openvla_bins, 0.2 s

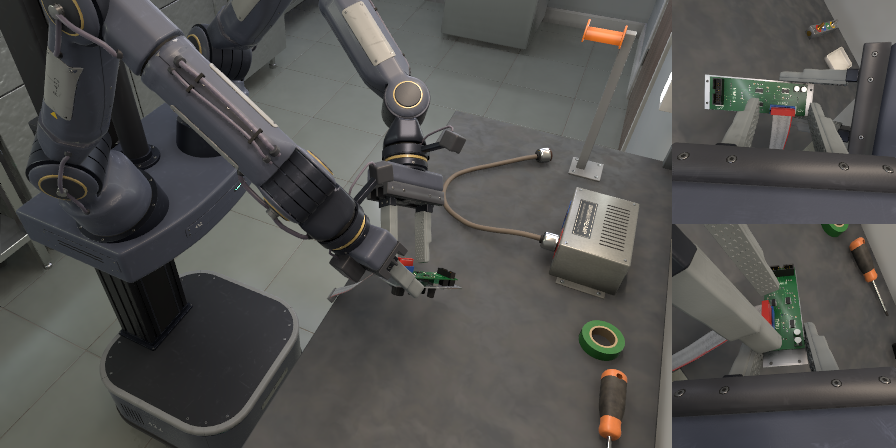R 93 82 768, 62 57 55, 54 21 -82, 40. L 100 41 779, -1 98 -19, -81 -12 -57, 50. Camera 1576, 0 -73 -69

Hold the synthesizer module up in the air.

128 128 128 128 128 128 1 130 124 128 128 130 128 126
